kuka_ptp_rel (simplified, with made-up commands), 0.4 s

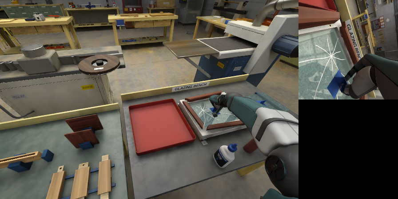R joints -41 37 79 18 -42, 605 458 80, 46 -14 -88, 29 96 0, 3, tips 15 34 124, 16 60 125, 6 44 74. Torso joints 485. Base. Head 59 43. Camera -17 244 622, 38 62 -68, 85 -52 0

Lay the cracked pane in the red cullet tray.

PTP_REL {A1 0.00, A2 0.25, A3 0.21, A4 -0.45, A5 0.00}
GRIP(3.5)
SET_thumb({thumb_x -0.1, thumb_y 0.1, thumb_z 0.9})
SET_index({index_x 0.0, index_y 0.9, index_z 1.1})
SET_middle({middle_x 0.0, middle_y 0.0, middle_z 1.1})
